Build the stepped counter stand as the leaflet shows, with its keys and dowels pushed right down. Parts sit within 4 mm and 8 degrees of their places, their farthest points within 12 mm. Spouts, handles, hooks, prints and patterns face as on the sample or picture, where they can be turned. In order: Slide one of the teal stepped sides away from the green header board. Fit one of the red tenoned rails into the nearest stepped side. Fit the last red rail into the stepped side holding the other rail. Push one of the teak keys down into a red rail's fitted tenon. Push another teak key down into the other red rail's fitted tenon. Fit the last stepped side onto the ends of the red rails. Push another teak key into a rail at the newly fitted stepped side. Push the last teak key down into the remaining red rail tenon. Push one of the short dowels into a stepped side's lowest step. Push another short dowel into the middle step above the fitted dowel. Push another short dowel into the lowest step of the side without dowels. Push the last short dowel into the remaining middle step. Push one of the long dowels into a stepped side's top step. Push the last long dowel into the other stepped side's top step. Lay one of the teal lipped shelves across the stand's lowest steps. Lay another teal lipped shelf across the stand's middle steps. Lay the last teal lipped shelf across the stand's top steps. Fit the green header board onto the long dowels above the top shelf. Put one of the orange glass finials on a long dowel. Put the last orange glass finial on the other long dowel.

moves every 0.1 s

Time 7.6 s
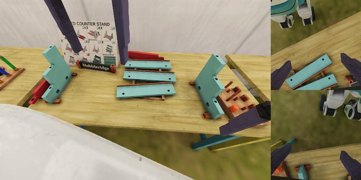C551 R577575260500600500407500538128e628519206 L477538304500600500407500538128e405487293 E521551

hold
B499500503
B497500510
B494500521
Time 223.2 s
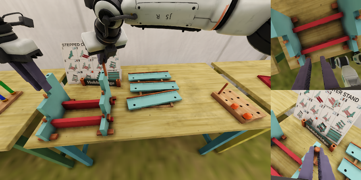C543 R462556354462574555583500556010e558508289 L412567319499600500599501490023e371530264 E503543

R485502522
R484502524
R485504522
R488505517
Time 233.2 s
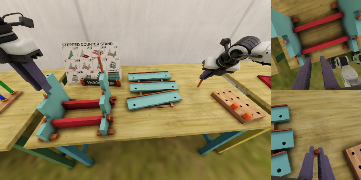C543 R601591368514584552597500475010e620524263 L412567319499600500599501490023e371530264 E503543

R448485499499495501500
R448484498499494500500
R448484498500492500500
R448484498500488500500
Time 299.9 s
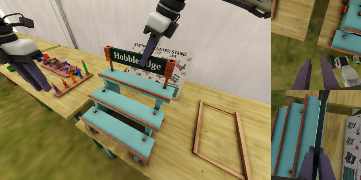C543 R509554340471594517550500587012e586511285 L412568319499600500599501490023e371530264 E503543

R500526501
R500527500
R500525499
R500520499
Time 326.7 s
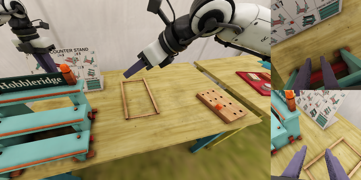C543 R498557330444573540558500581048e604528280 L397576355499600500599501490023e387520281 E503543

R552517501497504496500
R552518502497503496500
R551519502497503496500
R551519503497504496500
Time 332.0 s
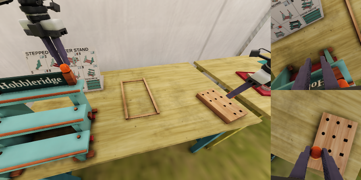C543 R626594334490598519588500547030e631539247 L420559353499600500599501490023e395512284 E503543

R497446496e498482502 L539472498
R498445496500501500500 L531477498
R498445497500501500500 L521484499
R497446497500502500500 L510493500
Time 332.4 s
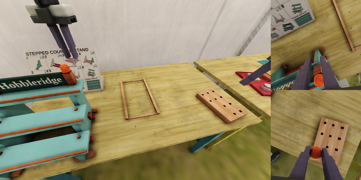C543 R625570333491598519589500546030e629532249 L432550352499600500599501490023e403507287 E503543

R496446497 L503498500
R497446497500501500500
R498448497500501500500
R498458497
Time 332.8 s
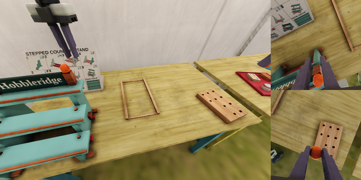C543 R624547331491598519590500544030e625523254 L432550352499600500599501490023e404507287 E503543

R498470498499501500500e490480505
R500485500
hold
hold
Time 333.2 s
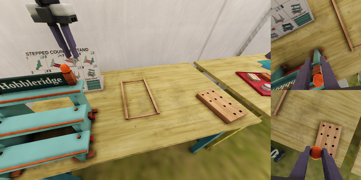C543 R624542331491598519590500543030e622517256 L432550352499600500599501490023e404507287 E503543

R500501500
hold
B500500504
B500500509
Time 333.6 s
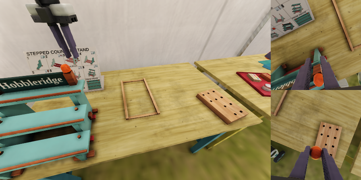C543 R624542331491598519590500543030e622517256 L432550352499600500599501490023e404507288 E503543

B500500516
B500500522
R499499501 L499500500 B500500529
B500500535
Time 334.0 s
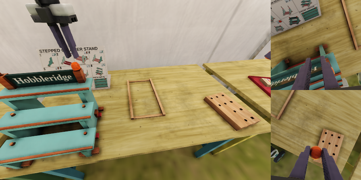C543 R624542331491598519590501543030e623517255 L432550352499600500599501490023e404507289 E503543

B500500541
R499500500 L499500499 B500500547
B500500552
B500500557
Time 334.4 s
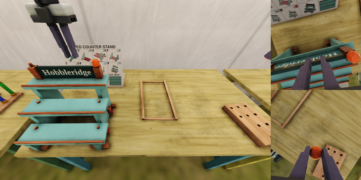C543 R623542331491598518590500543030e623517254 L432550352499600500599501490023e405507289 E503543

B500500561
B500500566
R500500500501500500500 L499500500 B500500570
B500500573
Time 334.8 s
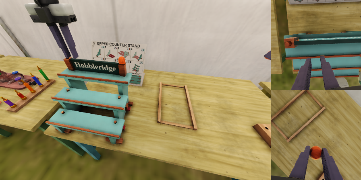C543 R623542331491598519590500543030e624517253 L432550352499600500599501490023e405507290 E503543

R499499500 B500500576
B500500579
B500500581
R500500500 B500500582
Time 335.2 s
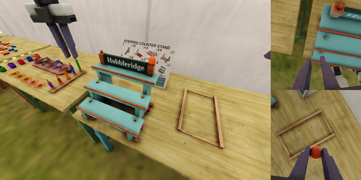C543 R623542331491598519590500543030e624517252 L432550352499600500599501490023e405507290 E503543

B500500583
B500500584
B500500583
B500500583
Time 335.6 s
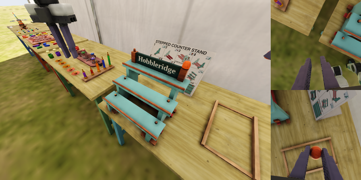C543 R623542331491598519590500543030e624517252 L432550352499600500599501490023e405507290 E503543

B500500582
B500500580
B500500577
B500500575
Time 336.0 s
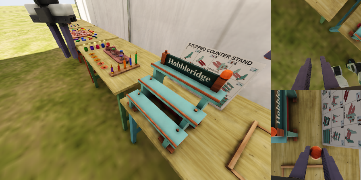C543 R623542331491598519590500543030e624517253 L432550352499600500599501490023e405507290 E503543

B500500572
B500500569
B500500565
B500500560
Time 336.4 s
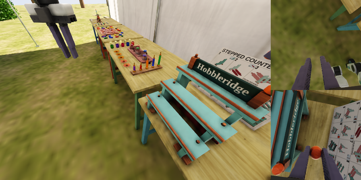C543 R623542331491598519590500543030e623517253 L432550352499600500599501490023e405507289 E503543

B500500555
L501500500 B500500550
B500500545
R501500499 B500500539
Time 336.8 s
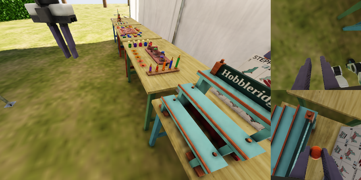C543 R623542331491598519590500543030e623517254 L432550352499600500599501490023e404507288 E503543

B500500533
L501500500 B500500526
B500500520
R501500500 B500500514
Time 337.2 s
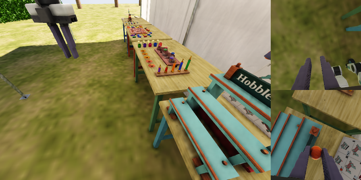C543 R623542331491598519590500543030e623518255 L432550352499600500599501490023e404507288 E503543

R501500499 L501500500 B500500507
hold
hold
hold
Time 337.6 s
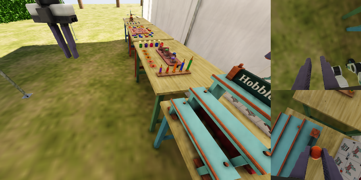C543 R624542331491598519590500543030e623518256 L432551352499600500599501490023e403507287 E503543

hold
E498499
E482491
E453477
E419461
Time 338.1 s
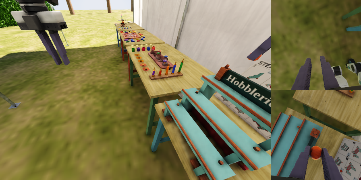C540 R611543344489598518585500553030e619519269 L419552344499600500600501501023e397508276 E496540

E392448
E380443
E386445
E409456
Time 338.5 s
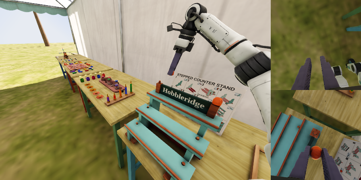C527 R542549382481598511550500587030e584525320 L373557291499600499588501548023e386514221 E468527

E443473
hold
hold
hold
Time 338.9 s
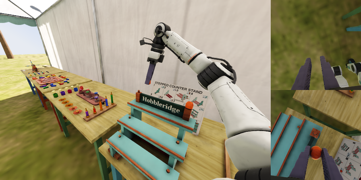C523 R520550387480598508537500593030e570526331 L365559272499600499580501560023e388515205 E460523

hold
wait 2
R492508500500499500500
R484517500500498500500
R480519501500497500500
